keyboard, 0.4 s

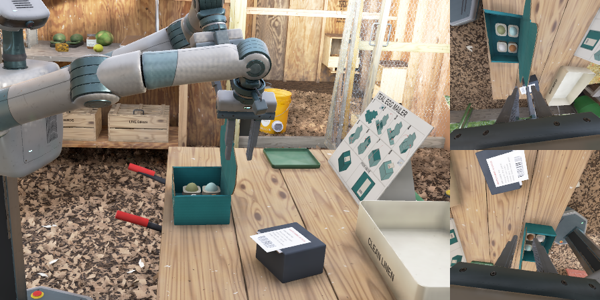R 54 438 1211, -5 94 34, -99 -1 -12, 40. L 24 325 1316, 24 88 -40, 93 -9 37, 33. Base. Camera 1510, 2 33 94, 100 -5 0

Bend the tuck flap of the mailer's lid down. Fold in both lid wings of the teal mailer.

L> d31 f12 w1 e10 x6
